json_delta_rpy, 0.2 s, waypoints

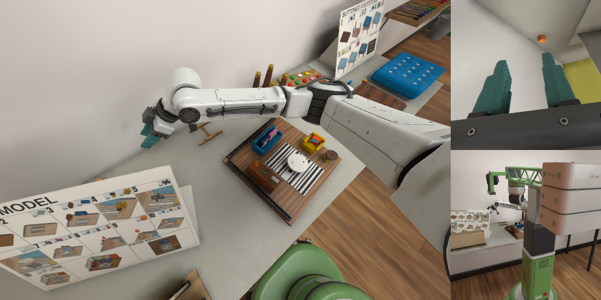R 869 186 144, 26 67 -69, -93 36 0, 38. Base. Head -37 60. Camera 495 155 556, 40 -30 -87, -60 -80 0

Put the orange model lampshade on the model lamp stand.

{"arm": {"position": {"x": 10.8, "y": 42.2, "z": -21.4}, "rotation": {"roll": -0.3, "pitch": -0.4, "yaw": 0.0}}, "base": {"forward": 0.1, "left": 0.1, "turn_left": 0.0}}
